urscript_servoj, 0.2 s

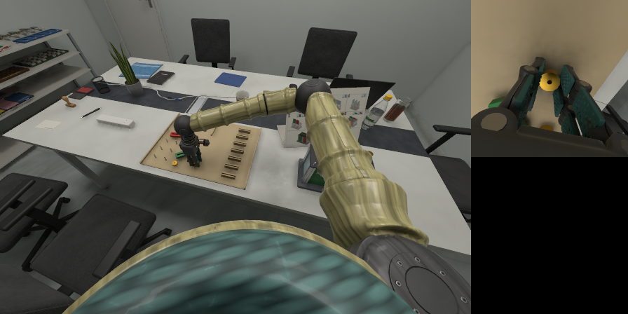R joints 88 24 74 102 -95 -75 13, 684 41 26, -1 0 -100, -91 42 1, 24. Torso joints 616. Base. Head -15 51. Camera 124 -20 709, 61 -16 -78, -26 -97 0
servoj([1.5409, 0.4249, 1.2990, 1.7797, -1.6528, -1.3011, 0.2275])
rq_move(200)
set_torso([0.616])
set_base([0.000, 0.000, 0.0000])
set_head([-0.2602, 0.8902])

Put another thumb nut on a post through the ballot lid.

servoj([1.5571, 0.4256, 1.3023, 1.7874, -1.6380, -1.3081, 0.2302])
rq_move(255)
set_base([0.000, 0.000, 0.0002])
set_head([-0.2586, 0.8895])
